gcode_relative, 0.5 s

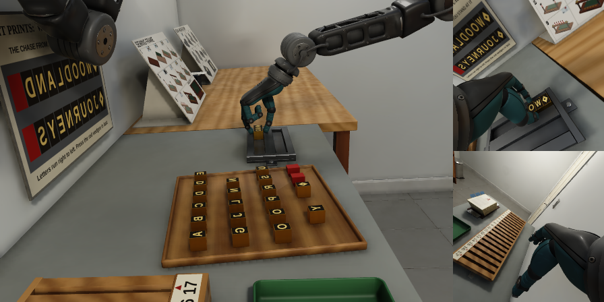R 531 -331 1217, 0 0 -100, 100 0 0, 96, tips 15 -12 123, 21 106 124, 4 106 125, -13 107 122. L -52 -37 914, 0 0 -100, -1 100 0, 15, tips 19 -25 125, 19 -64 126, 6 -45 63, -10 -43 56. Camera 894 -45 1213, -93 -8 -35, -5 100 -8

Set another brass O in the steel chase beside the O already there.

T2 G91 G1 X40.2 Y1.5 Z24.3 A0.0 B0.0 C0.0 S23.9
T2 M100 (thumb) -2.9 2.2 0.0
T2 M100 (index) -4.2 -5.3 0.1
T2 M100 (middle) 0.0 1.2 9.7
T2 M100 (ring) 0.0 1.8 8.2
